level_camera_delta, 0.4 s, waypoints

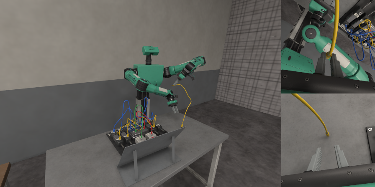R 372 566 1240, 33 80 -49, -75 -9 -65, 32. L 335 271 1244, -52 81 27, -46 0 -89, 12. Base. Camera 706, 0 29 96, 100 -1 0

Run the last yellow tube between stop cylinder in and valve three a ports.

R517527486498499498500 L499500499500500500488 B500500500
